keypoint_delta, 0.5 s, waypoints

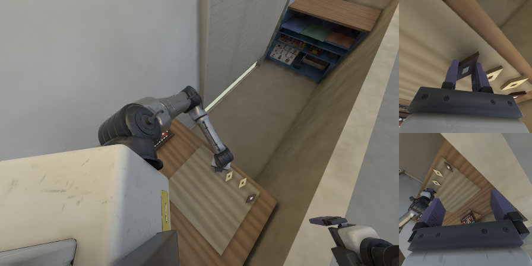R 329 424 -92, 0 100 0, 16 0 -99, 94. L 117 799 197, 0 100 0, 97 0 -24, 30. Base. Camera 1668, 0 88 47, 100 0 0

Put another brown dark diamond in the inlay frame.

R500500500 L340484599471501510527501491 B500500500
